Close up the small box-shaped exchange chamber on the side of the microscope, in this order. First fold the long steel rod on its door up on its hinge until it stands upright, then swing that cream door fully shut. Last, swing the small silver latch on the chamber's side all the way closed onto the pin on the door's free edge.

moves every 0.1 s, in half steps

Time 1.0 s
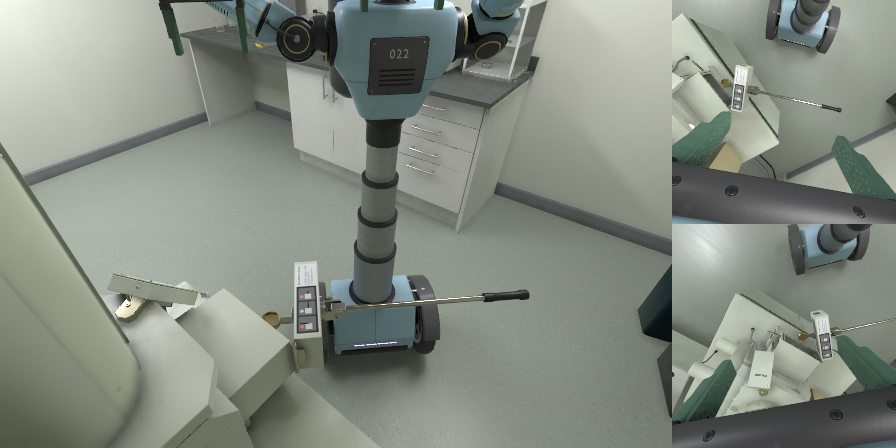C539 R444543432499600501600501509110e409507495 L528523416499600500600501508110e588486457

hold
R500506500 L500506500
R500520500e500518500 L500520500e500518500
R500536500e500536500 L500536500e500536500
R500546500e500546500 L500546500e500546500
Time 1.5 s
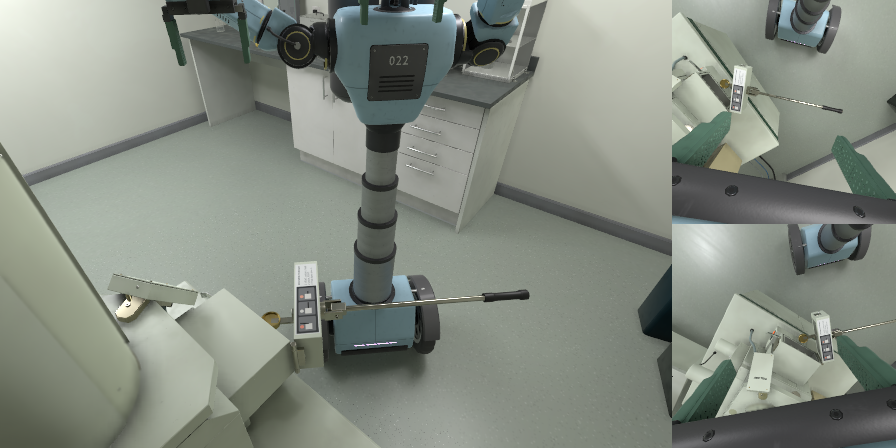C539 R444549432499600501600501509110e409511495 L528529416499600500600501508110e588490457

R500544500e500544500 L500544500e500544500
R500538500e502540499 L500538500e498542501
R500524500e503528501 L500524500e496532501
hold
hold
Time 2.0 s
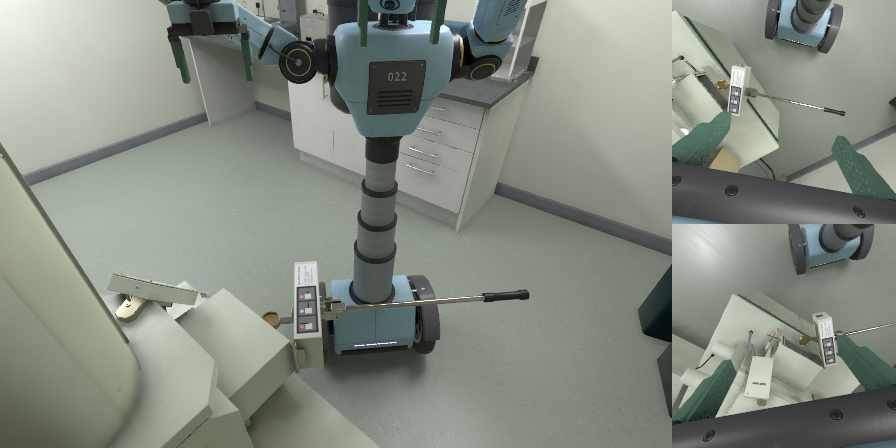C539 R444556432499600501600501508110e409519495 L528536416499600500600501508110e588499457

hold
hold
hold
R503522497497502492500
R510546492497504484500
R515570488498506477500
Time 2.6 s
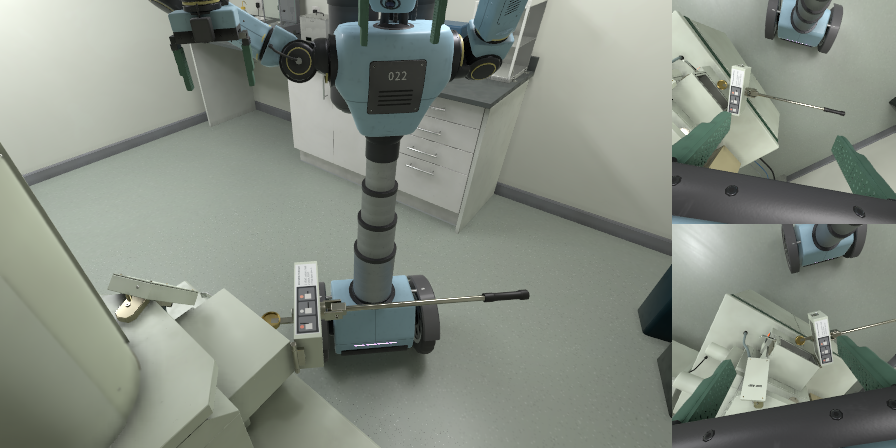C539 R445560431505600499600495507110e406524495 L528536416499600500600501508110e588499457

R521584486496508472500e462586488
R533592484497506467500e462600488
R543592485498504465500e471590491
R552590484498502465500e483562500
R558586484498502465500e492532503
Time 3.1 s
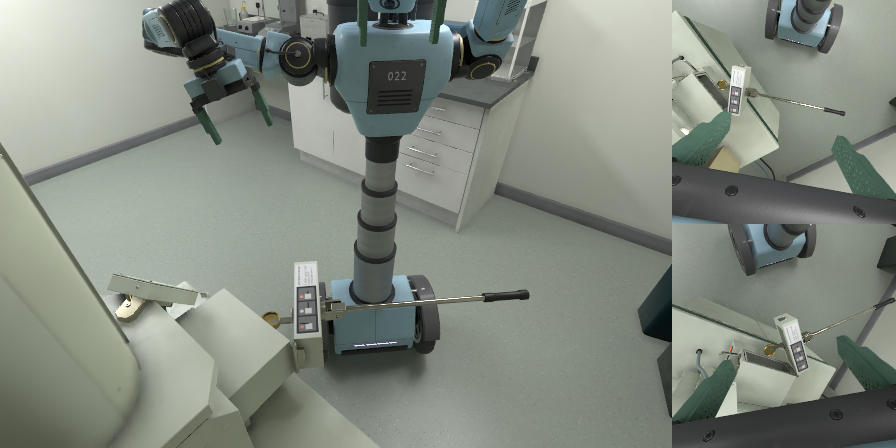C539 R454584427534594496594466503110e398546493 L528536416499600500600501508110e588498457

R565586486500500464500e496520495
R569584486499500462500e497524486
R576582488501502461500
R581576489501502461500
R585572489501502461500
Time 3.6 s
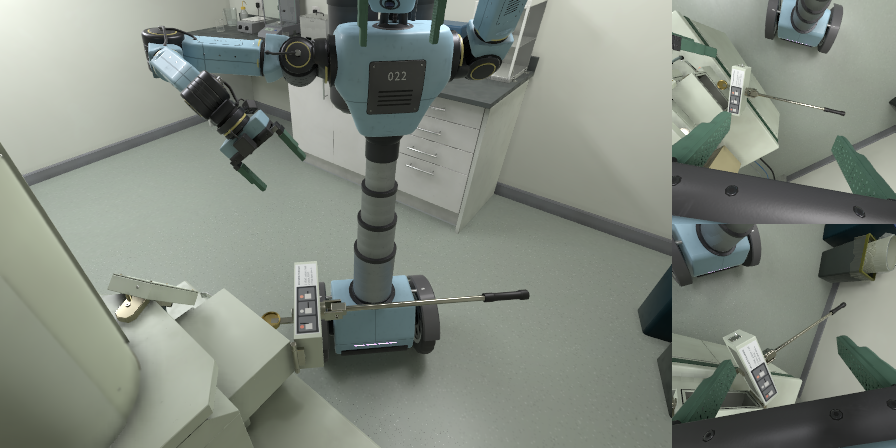C539 R474605424565576496576435501110e397555487 L528536416499600500600501508110e588499457

R590568490501504461500
R592564489502506463500
R592562489504508463500
R593560487505510465500
R596558484505514466500
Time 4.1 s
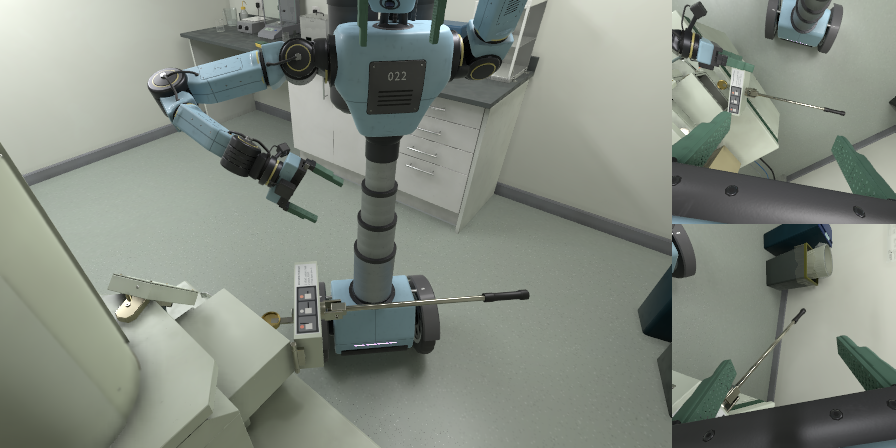C539 R499622421587549493549413496110e400579476 L528536416499600500600501508110e588499457

R597556481508516468500
R596554479508520470497
R595552475510522473500
R595550469512524475491e566592477
R593548463516526478500
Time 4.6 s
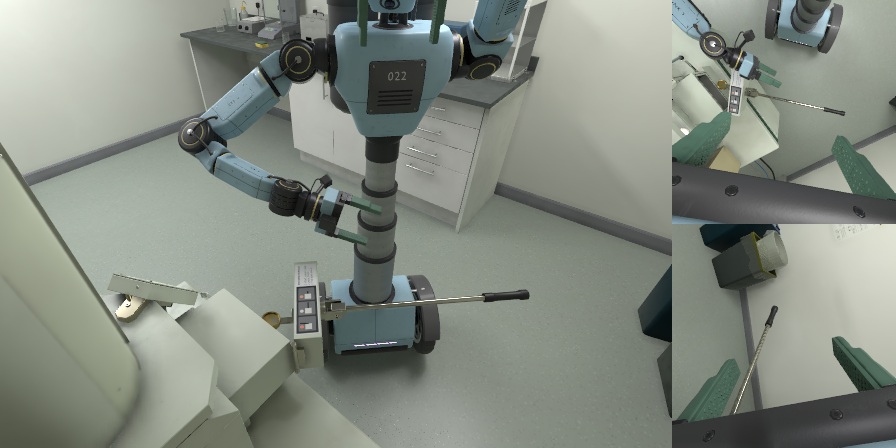C539 R524636414595525479522404482098e414607469 L528536416499600500600501508110e588498457

R594550461519530481490
R594550459520530485500
R591548458521530488489
R592546455523530492500e578502409
R591546458522530497489
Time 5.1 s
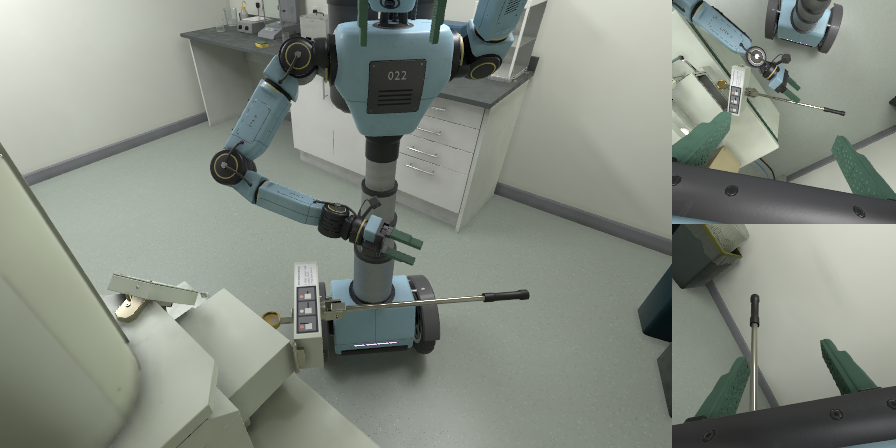C539 R550648404589517458500408461077e435619455 L528536416499600500600501508110e588498457

R593550463524528502500
R593550470524526509486
R596552477522524516500
R594552484519520519500
R588548491514516521500e624474455
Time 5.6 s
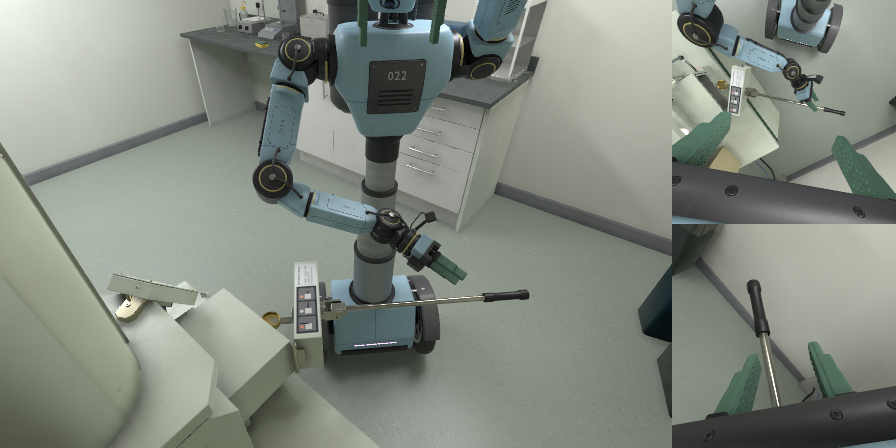C539 R575663396576534445497417444052e465617436 L528536416499600500600501508110e588498457

R578542494510514522500e622462460
R566532494507510519500e603470479
R551524493503506514500e577486496
R527512497
R508504499
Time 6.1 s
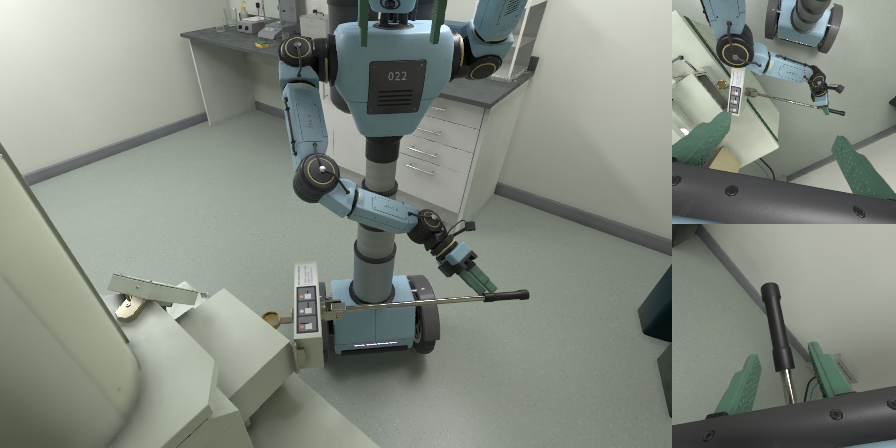C539 R591671394565547441504420441052e488611432 L528536416499600500600501508110e588499457

hold
hold
R523512492499502503492
R542524481498504505483
R548528475
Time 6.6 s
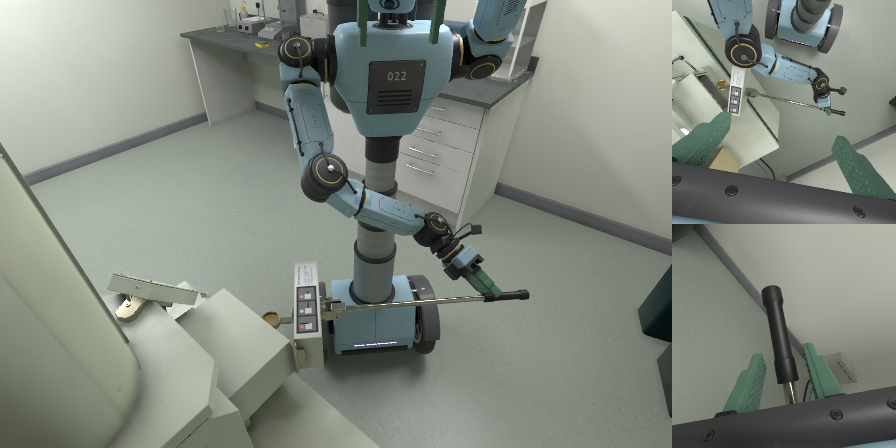C539 R595673392564548440504419441035e495612434 L528536416499600500600501508110e588499457

R539524472
R521514482
hold
R500502500
R500500500500500500477
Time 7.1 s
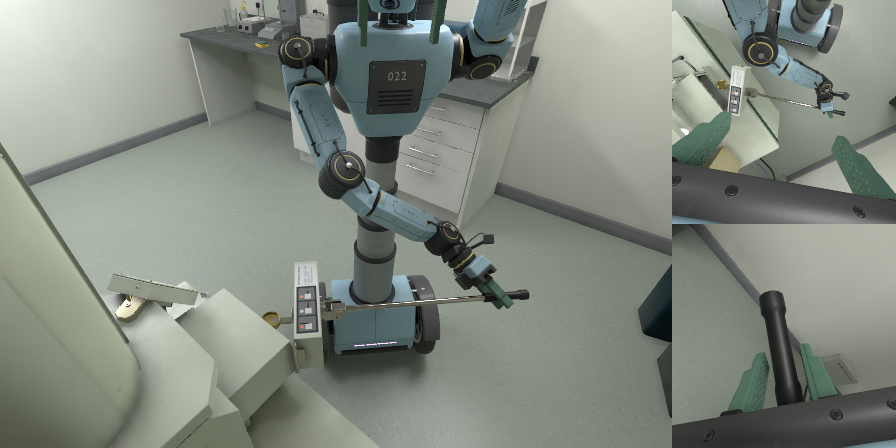C539 R600677388563548439505419441035e503613437 L528536416499600500600501508110e588499457

hold
hold
hold
R500498500
R499480498501500496500
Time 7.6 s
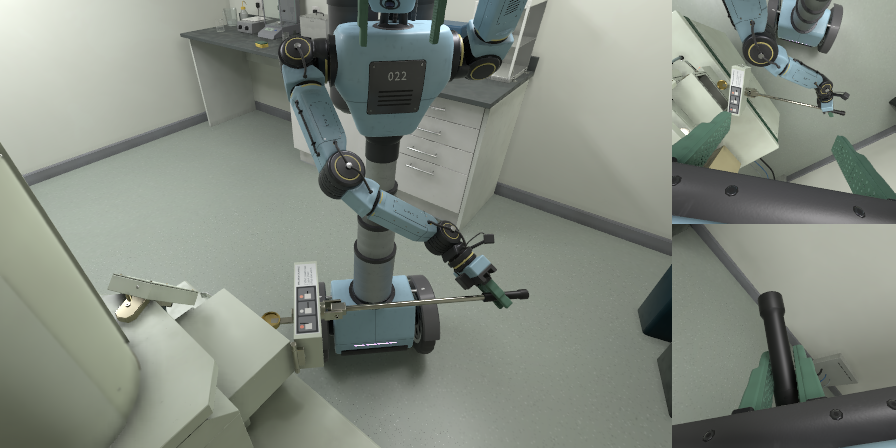C539 R600677389564548439505419441021e503613437 L528536416499600500600501508110e588499457

R499454498500500487500
R497420497501500478500
R492398496503500471500
R483378495502500470500
R477374495503500467500
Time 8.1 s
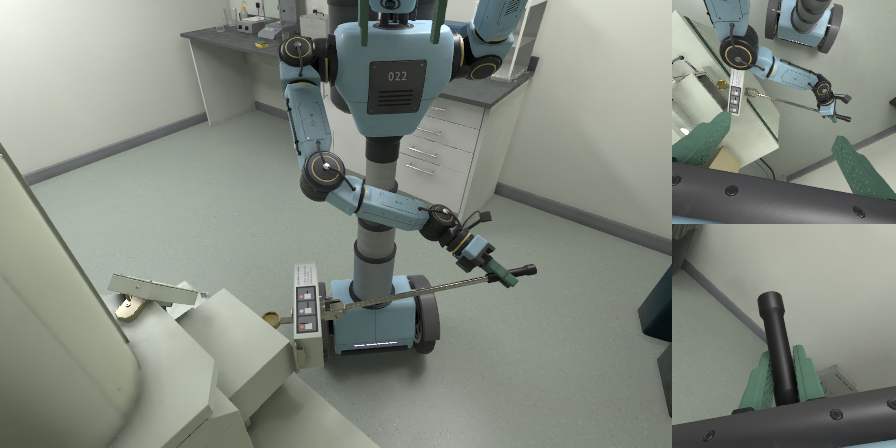C539 R599654389572534440487421440021e492610431 L528536416499600500600501508110e588499457

R468372492503500465500
R461376492503500465500
R452380491501500466500
R446382491501500466500e427502502
R439386489501500466500e427506509
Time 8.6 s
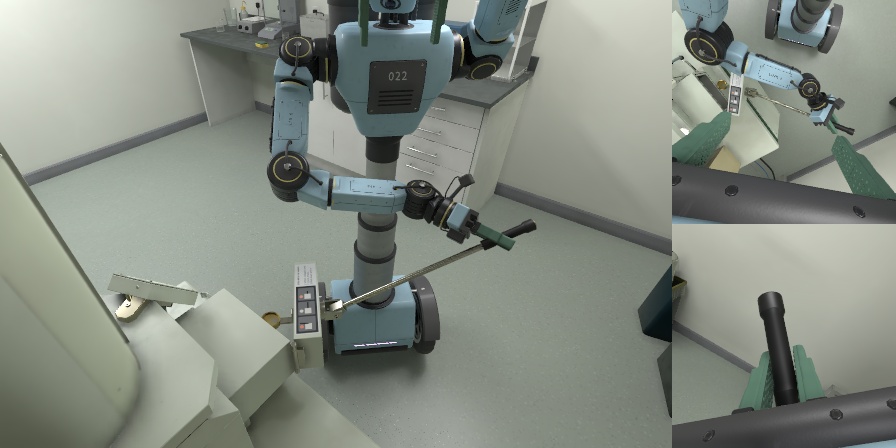C539 R588624388580512441464431437021e473608428 L528536416499600500600501508110e588499457

R430388488501500466500e426504513
R424394488503502465500e425504516
R417400487503502465500e427506521
R413406486501502466500
R406410484501502466500
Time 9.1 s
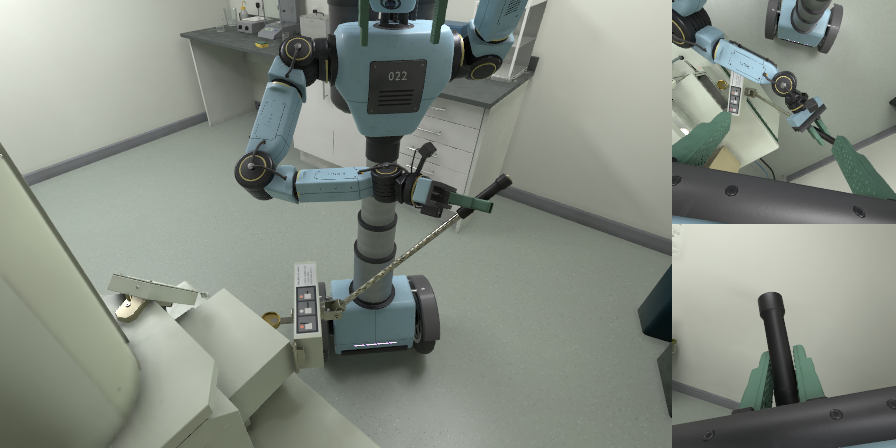C539 R569599386580488441445447436021e455610434 L528536416499600500600501508110e588499457

R399416484501502466500
R393424484503502467500
R390432483503502467500
R386438483501502468500
R381444482503502465500
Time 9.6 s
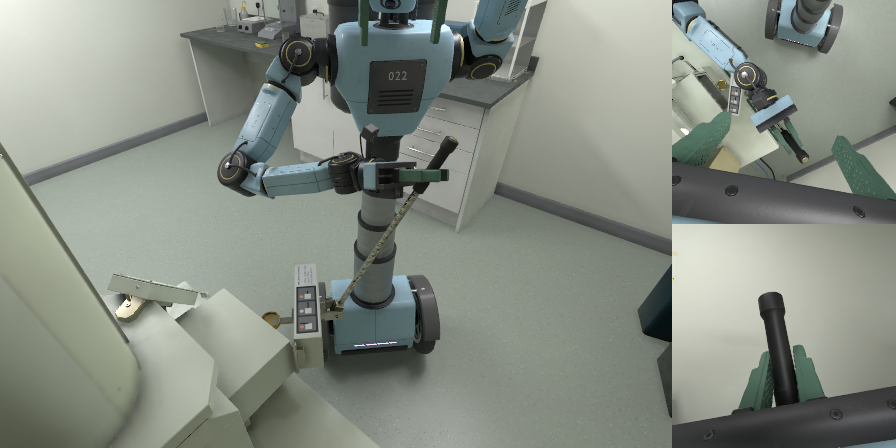C539 R543580384573466441432468434021e441617448 L528536416499600500600501508110e588499457

R380452483503502465500
R380460483503504467500
R380468483503504467500
R386476483502504470500
R397484483503504471500
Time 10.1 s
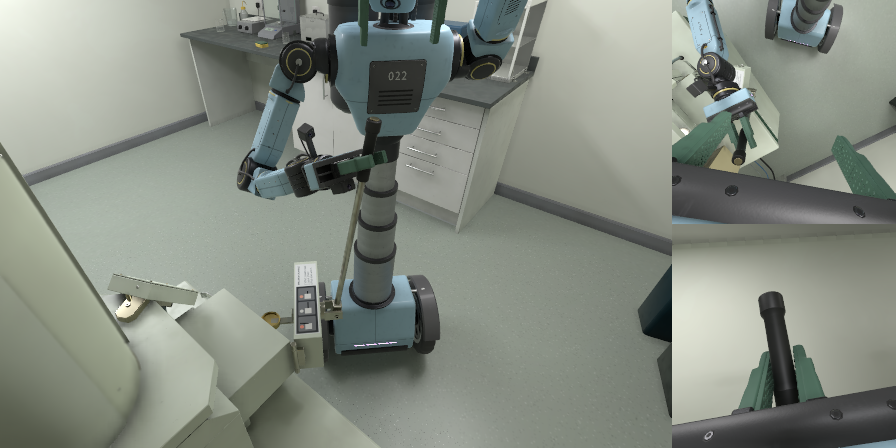C539 R515571381561448440426490434021e444632468 L528536417499600500600501508110e588499457

R413490486503504478500
R428496487502504482500
R445498487501504485500
R461504490500504489531
hold
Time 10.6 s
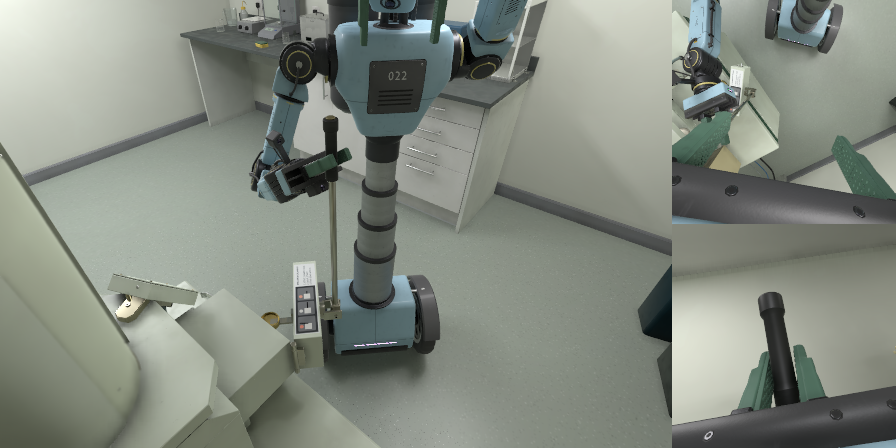C539 R502570380553441438424501435029e451637475 L528536417499600500600501508110e588499457

R491506493502502499500
R501500497
hold
hold
hold
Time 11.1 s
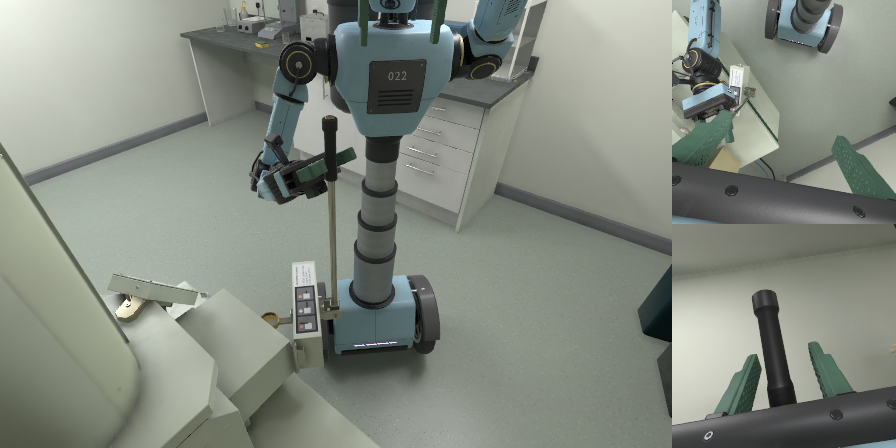C539 R502570379553442438424501435052e451637475 L528536416499600500600501508110e588499457

hold
hold
hold
R489522517503504503500
R477550531506508506500
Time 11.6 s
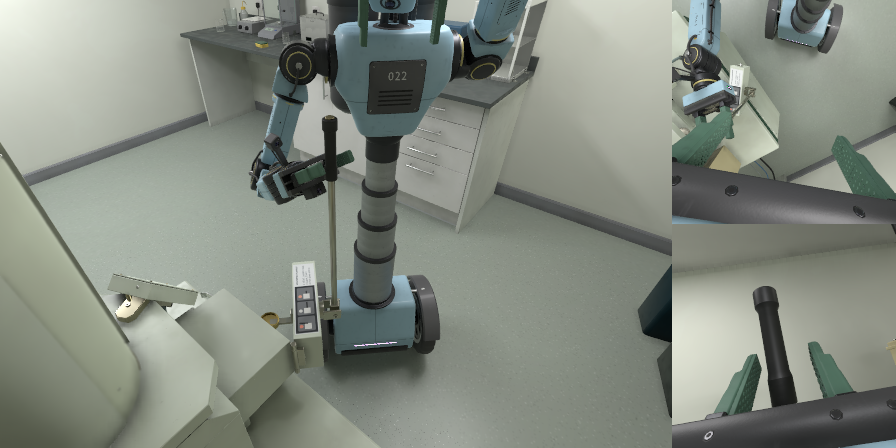C539 R500573381552443436423501436052e450637477 L528536416499600500600501508110e588499457

R475576538512516511500
R482592538515522514500
R490604531520526516500
R496606525522526516494
R501606521524524515500
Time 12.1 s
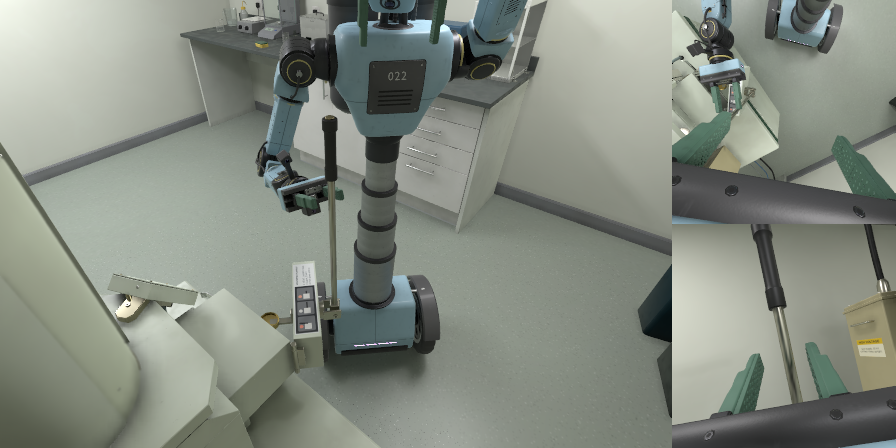C539 R496599390543462418411500454046e450639501 L528536416499600500600501508110e588499457

R502608518524524515485
R505608515527522516500
R506608513529522515484
R506606511528522514500e504494528
R506602511528520514482e509498520
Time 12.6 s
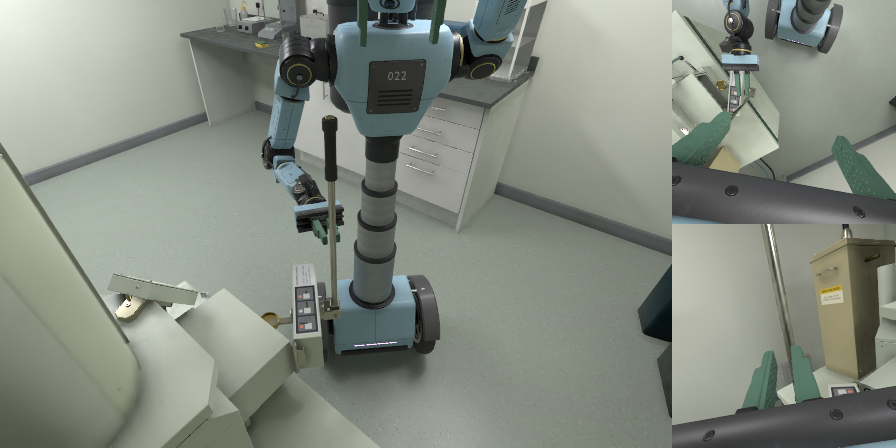C539 R498627394527489404404496473011e453638514 L528536416499600500600501508110e588498457

R508600512530518513500
R506598513532518512500
R505592513532516514500
R503586514532514514500
R501580515532514514500
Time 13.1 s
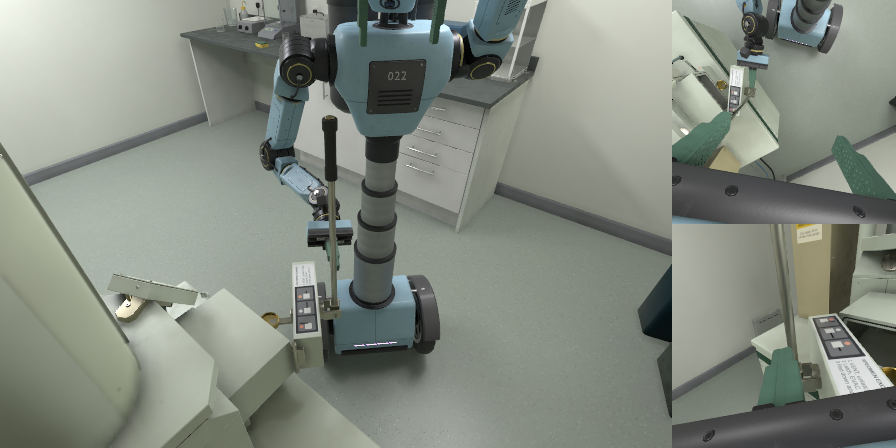C539 R499652398512520403401490486000e452638513 L528536416499600500600501508110e588498457

R501574515534512513500
R497566516534510513500e503504484
R493558517534510513500
R486546520532508512500
R478534521527504512500
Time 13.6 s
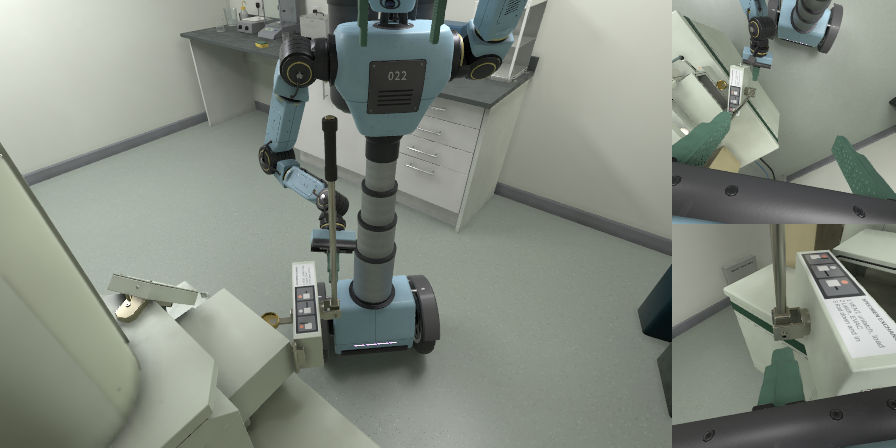C539 R497668403499549413402481490000e452639509 L528536416499600500600501508110e588498457

R465518514520502508500
R455506509513500506500
R443500507511498507500
R437500507512498509500
R429498502514498510500e440472487
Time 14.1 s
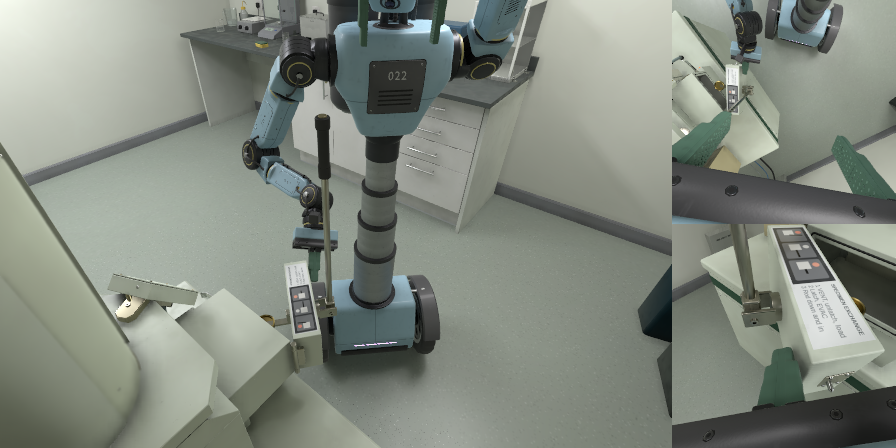C539 R483670405496560420404476486000e440634507 L528536416499600500600501508110e588498457

R425498497517498511500e440468481
R426498490517496511500e440466474
R432498488515496512500
R438498486512498511500
R443500484512498511500
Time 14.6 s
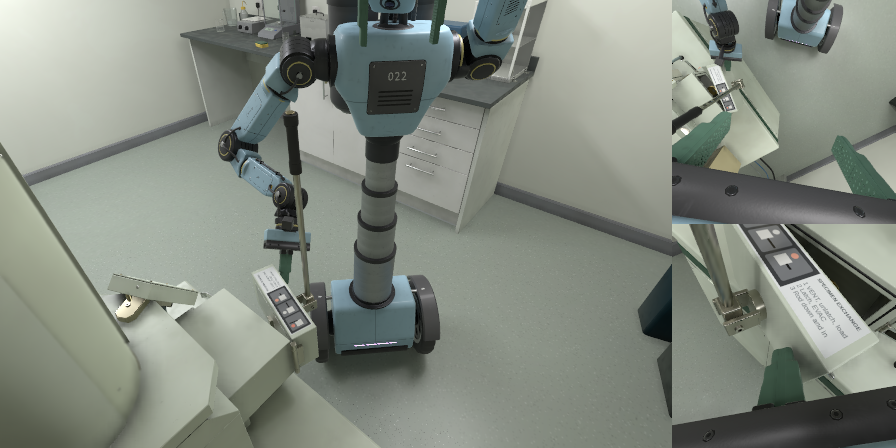C539 R465669403492571430407469479000e425625501 L528536416499600500600501508110e588499457

R452500483512498509500
R460500482511500507500
R467500484508500506500
R474498486506498504500
R479500488504498505500e482478479
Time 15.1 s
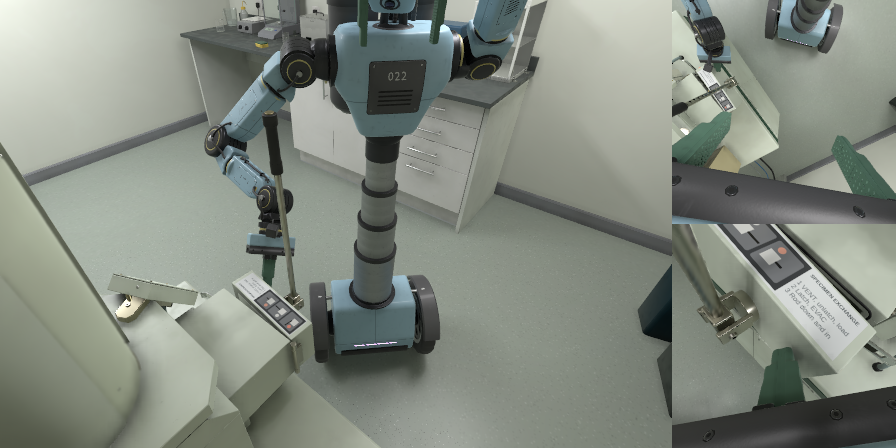C539 R456669399489576436410466475000e418619494 L528536416499600500600501508110e588499457

R484500491503500503500e482478479
R489500493503500503500
R492500496
R495500498
R494500496503500501500
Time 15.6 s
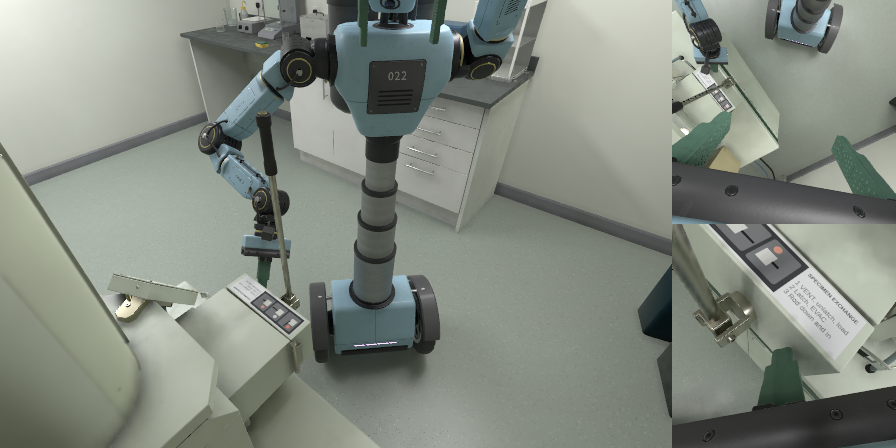C539 R453669398488577438410465474000e416616491 L528536416499600500600501508110e588499457

R494500496
R494500496
R494500496
R492500494501500502500
R489500493
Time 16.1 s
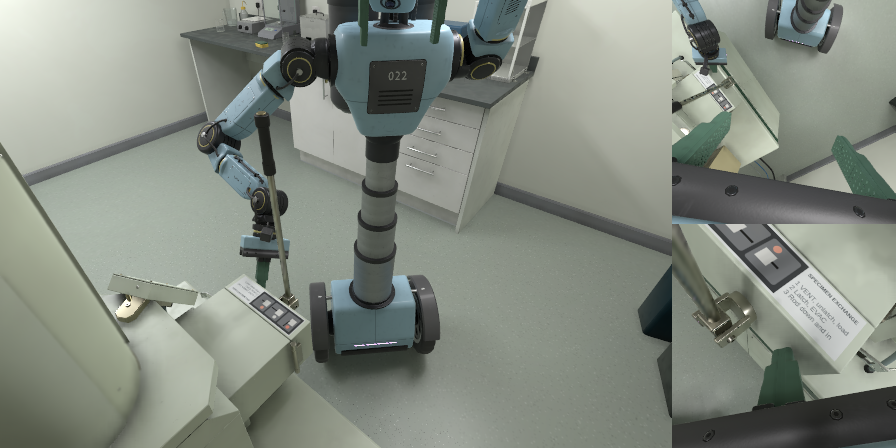C539 R453669398488578439411465473000e415615490 L528536416499600500600501508110e588499457

R488500489501500502500
hold
hold
hold
R486498513499502503510
R480496539501500502527
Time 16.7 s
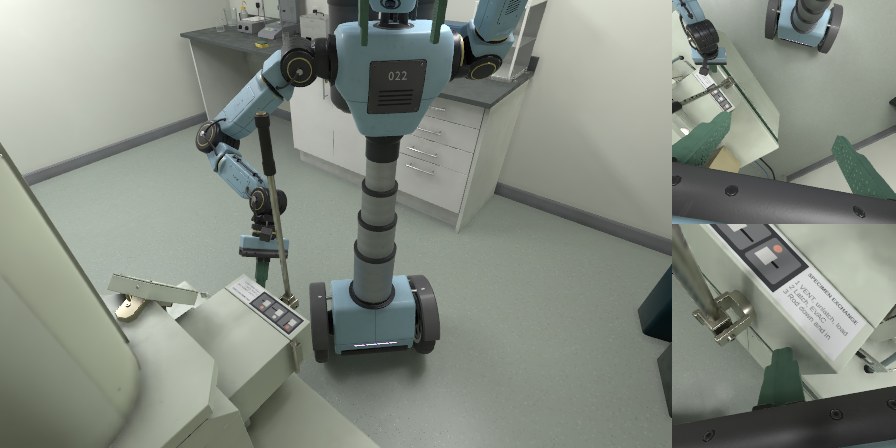C539 R452669399488579439411465472001e414614491 L528536416499600500600501508110e588499457

R459494552
R438490547499502503535e456436539
R419488528e457426528
R413490507500502500520e461422509
R414492483501502502500
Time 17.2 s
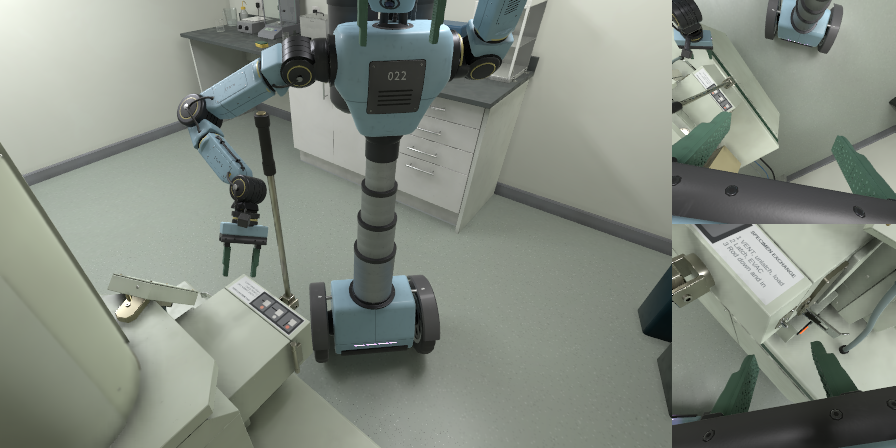C539 R436667408488579439411464472060e403596498 L528536416499600500600501508110e588498457

R421498468
R439508458
R457520456
R475530460
R489534470
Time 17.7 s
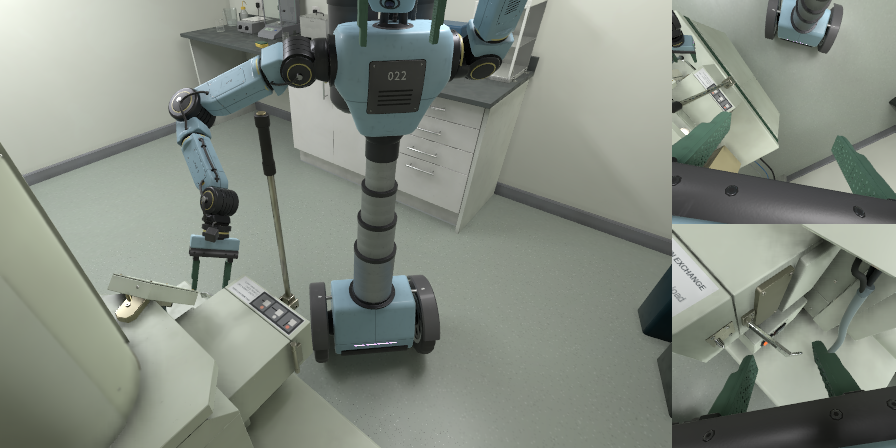C539 R421670398487579440411464472060e402594492 L528536416499600500600501508110e588498457

R507530485
R518524502e511522494
R524514521e502504506
R527504535
R536502543500500500500
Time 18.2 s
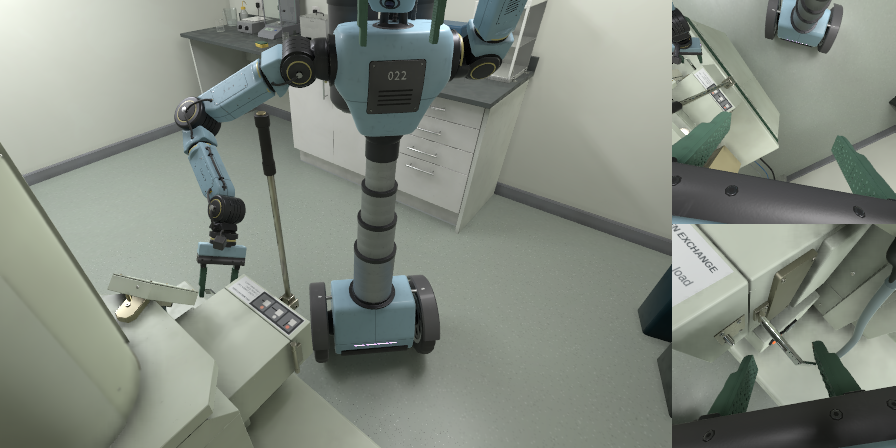C539 R425675400486579440411463472061e404598492 L528536416499600500600501508110e588498457

R538502537
R545502531
R546500524
R551500514
R553500505
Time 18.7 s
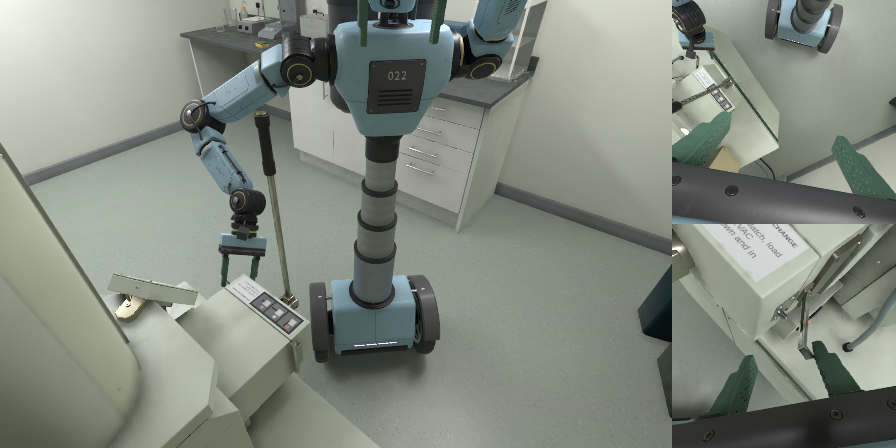C539 R437675407486578440411463472060e406602496 L528536416499600500600501508110e588498457

R551500495
R545502489
R531500487
R522500490e517524494
R522500490
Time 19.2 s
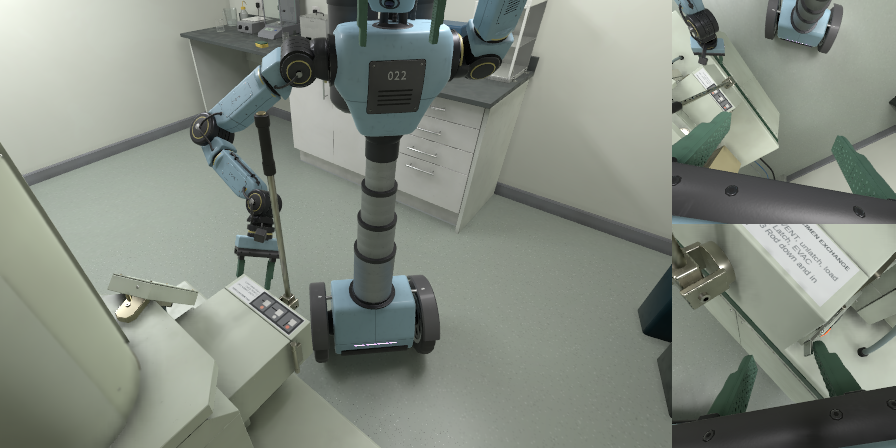C539 R446676405485578440411462473062e412611494 L528536416499600500600501508110e588498457

R522500490
R522500490
hold
hold
R498494511499496498506
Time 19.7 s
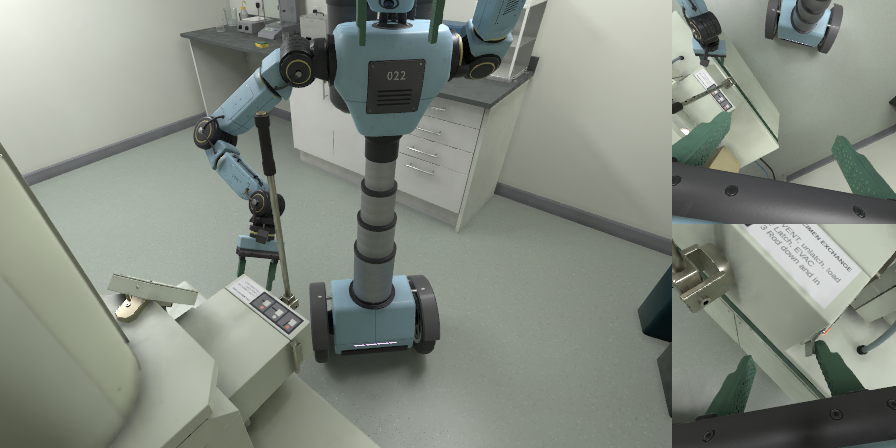C539 R447676405482578440411462476064e413613494 L527536417499600500600501508110e588498457

R477488531500498500518
R462476556
R461462564501500502533e454420531
R471456563e458414525
R481456555500500500514e463410511
